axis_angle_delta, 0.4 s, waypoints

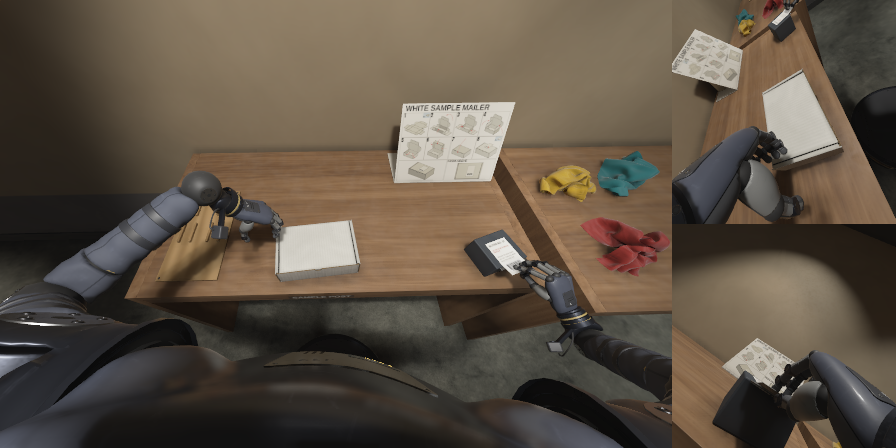R 443 -505 82, 77 40 -50, 44 23 87, 0, tips 16 44 124, 27 53 125, 5 55 125, -13 53 122, -28 53 110. L 407 269 156, -11 18 -98, -48 85 21, 62, tips 15 -8 124, 21 -85 125, 4 -86 125, -13 -86 122, -28 -88 109. Base. Head 8 57. Camera 119 10 721, 53 8 -84, 14 -99 0

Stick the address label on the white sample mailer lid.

right position: -2.8 -1.4 6.0; rotation: -0.42 0.91 -0.01 5.6; thumb: 0.4 3.1 -1.8; index: -0.7 -1.6 -0.8; middle: 0.0 -1.0 -0.5; ring: 0.1 -0.7 -0.3; little: 0.0 0.1 0.0
left position: 2.1 1.1 1.2; rotation: 0.31 0.15 -0.94 4.4; gripper: 6.3; thumb: 0.0 0.1 0.0; index: 0.1 0.0 0.0; middle: 0.0 0.0 0.0; ring: 0.0 0.0 0.0; little: 0.0 0.0 0.0
base: 0.0 0.0 -0.1
head: 0.6 -0.3
